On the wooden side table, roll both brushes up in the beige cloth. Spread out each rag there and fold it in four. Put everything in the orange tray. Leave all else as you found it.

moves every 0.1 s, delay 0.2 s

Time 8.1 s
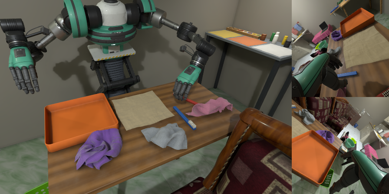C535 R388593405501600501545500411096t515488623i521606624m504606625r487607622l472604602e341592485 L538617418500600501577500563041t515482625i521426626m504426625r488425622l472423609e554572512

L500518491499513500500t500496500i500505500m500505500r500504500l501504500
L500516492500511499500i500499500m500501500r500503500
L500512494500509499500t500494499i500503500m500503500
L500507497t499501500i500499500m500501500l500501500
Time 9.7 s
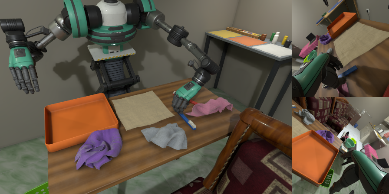C535 R388593405501600501545500411096t515488623i521606624m504606625r487607622l472604602e341592485 L538630413500600500591500541028t515475624i521432626m504431625r488431622l473429609e541572499

L501506501
L500506500
L500506500
L500506500
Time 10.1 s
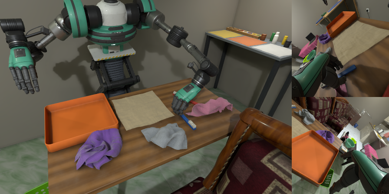C535 R388593405501600501545500411096t515488623i521606624m504606625r487607622l472604602e341592485 L539633414500600500591500541028t515475624i521432626m504431625r488431622l473429609e540573499

L500505500
L500504500
L500504500
L500504500
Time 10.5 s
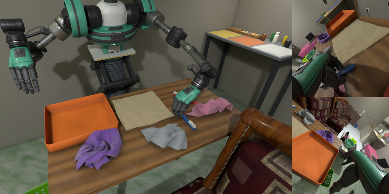C535 R388593405501600501545500411096t515488623i521606624m504606625r487607622l472604602e341592485 L538635413500600500591500541028t515475624i521432626m504431625r488431622l473429609e539574498

L500503500
L500503500
L500500500
hold
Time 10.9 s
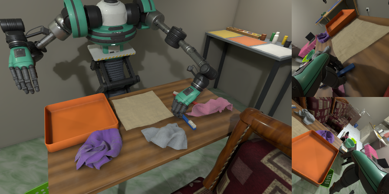C535 R388593405501600501545500411096t515488623i521606624m504606625r487607622l472604602e341592485 L538636413500600500591500541028t515475624i521432626m504431625r488431622l473429609e538574497

hold
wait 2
Li500499499
Lt500495500i500506500m500504501r500505500l500505500
Li500505500m500504500
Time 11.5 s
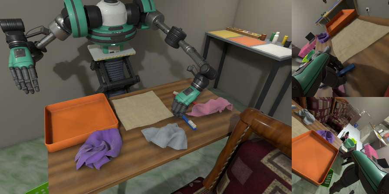C535 R388593405501600501545500411096t515488623i521606624m504606625r487607622l472604602e341592485 L538636413500600500591500541028t515475624i521432626m504431625r488431622l473429609e538574497

Lt500494500m500505500r500505500l500505500
Lt500495500i500506500m500506500r500505500l500505500
Lt500495500i500506500r500505500l500505500
L500500501t500495500i500506500m500505500r500505500l500505500
